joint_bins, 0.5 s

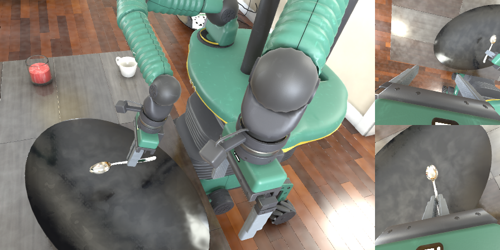R joints -2 74 73 103 -95 76 -67, 421 135 105, 30 -4 -95, -14 -99 0, 9. L joints 23 2 -22 111 1 68 -46, 304 442 342, 0 0 -100, 0 -100 0, 110. Torso joints 320. Camera 516 661 797, -30 -64 -71, -94 31 12

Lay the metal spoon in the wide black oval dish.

107 138 111 103 101 105 90 2 128 128 128 128 128 128 128 255 128
